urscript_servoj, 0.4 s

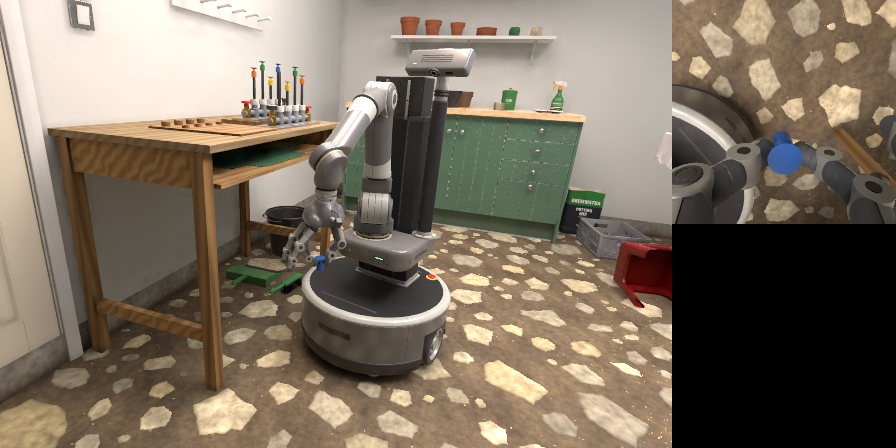R joints -29 2 -19 118 -21 69 25, 478 64 541, 4 -3 -100, 83 -55 5, 13, tips 0 -20 175, 30 95 176, 0 16 177, -30 95 176. Torso joints 206. Base. Camera 1321 680 999, -79 -53 -32, -57 82 5
servoj([-0.5057, 0.0341, -0.3369, 2.0537, -0.3587, 1.2000, 0.4434])
rq_move(233)
set_thumb([0.000, -0.020, 0.175])
set_index([0.030, 0.095, 0.176])
set_middle([0.000, 0.016, 0.177])
set_ring([-0.030, 0.095, 0.176])
set_torso([0.206])
set_base([0.000, 0.000, 0.0000])

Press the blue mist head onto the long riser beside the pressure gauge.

servoj([-0.5153, 0.0401, -0.3472, 2.0604, -0.3514, 1.1853, 0.4457])
rq_move(255)
set_thumb([0.000, -0.007, 0.170])
set_middle([0.000, -0.003, 0.168])
set_torso([0.248])
set_base([0.000, 0.000, 0.0004])
